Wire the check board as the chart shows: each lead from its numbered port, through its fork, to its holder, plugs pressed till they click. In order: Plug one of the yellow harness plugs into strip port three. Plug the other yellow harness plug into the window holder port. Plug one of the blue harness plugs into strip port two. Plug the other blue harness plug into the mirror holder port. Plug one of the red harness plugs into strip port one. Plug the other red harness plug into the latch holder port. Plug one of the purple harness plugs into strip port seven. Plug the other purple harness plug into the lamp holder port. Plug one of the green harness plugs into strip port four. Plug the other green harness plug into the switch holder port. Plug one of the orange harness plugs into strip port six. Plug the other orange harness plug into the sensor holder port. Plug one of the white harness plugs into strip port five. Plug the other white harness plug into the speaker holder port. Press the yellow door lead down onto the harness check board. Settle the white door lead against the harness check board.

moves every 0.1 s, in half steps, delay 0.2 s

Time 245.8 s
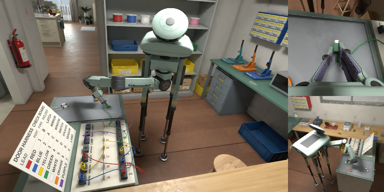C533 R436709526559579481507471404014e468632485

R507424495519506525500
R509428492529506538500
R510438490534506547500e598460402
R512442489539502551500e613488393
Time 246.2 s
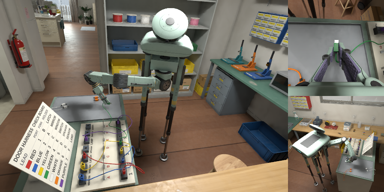C533 R437696526547587486507481402014e478622475

R513436490541498551500e624506394
R519422489545488546500
R526406490547482537500
R533392493547478522500
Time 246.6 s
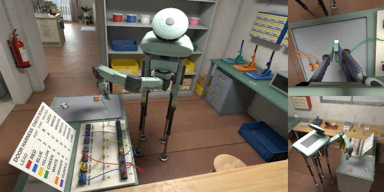C533 R440683524511599513508512401013e504621453

R538384497547476509500
R540380498546476500500
R542380498547480496500e569524478
R544380499545482498500
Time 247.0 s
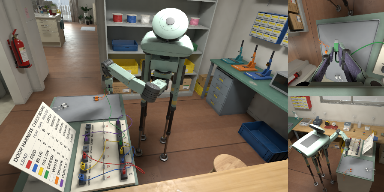C533 R447660522492589544520545413013e526626443

R544378499546482500500
R546380493543480504500
R551386487539478508500e576526491
R562398473533470513500e609522497
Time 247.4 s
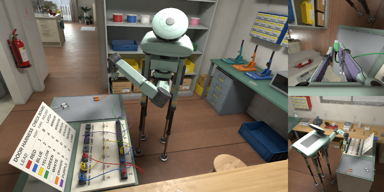C533 R457634522483571568531569435013e540631440

R576414458524458514500e637526507
R588438440514448514500e664528525
R591464430503444512500e678528546
R592482422495440509500e679524570
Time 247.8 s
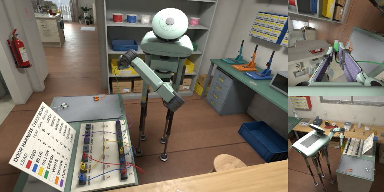C533 R471614515458554573537583459013e568635442

R596490418492436507500
R598492415491436505500
R598494415490436503500
R597502416490440497500e607516613
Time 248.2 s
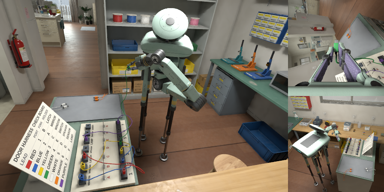C533 R491610498426552544545586475014e604642459

R600506416491440493500e596512620
R600512419493444489500e576502619
R601518417495446483500e563500611
R600524419501448480500e545496594
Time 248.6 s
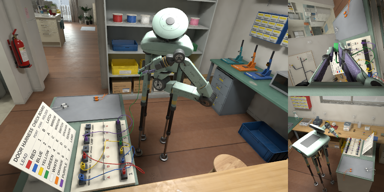C533 R512611481416554505554584491014e625646484

R600532419505450478500e531488583
R599536423510454475500
R602542423515456474500
R601546427523458475500
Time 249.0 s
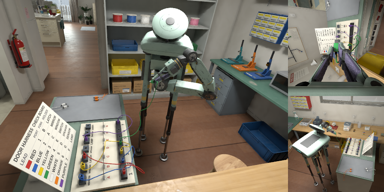C533 R533616464428565476564576513013e632645502

R600552429530458475500
R600556429536458477500e502460527
R595558432538460481500
R595562432542458485500e496452515
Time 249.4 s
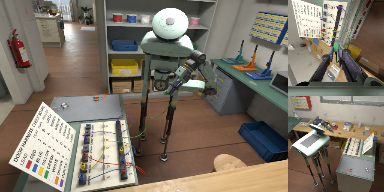C533 R554626449448580471567559545013e634640509

R593562434546458490500e492434519
R596560433547456496500e489440507
R595558435546454500500e488464480
R593560434546452506500e487480464
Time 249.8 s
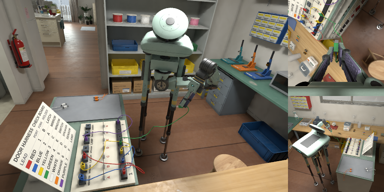C533 R573638435462591485552534578013e633629512

R591560434544452509500e484474459
R589558436542450515500e484488452
R585556437538450517500e486512443
R580554441534452519500e487526436
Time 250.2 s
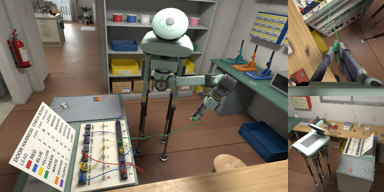C533 R593650422458591502520507598013e630626503

R573550446531456519500e484528436
R554538458523466516500
R535526472515476510500
R517514485508488503500
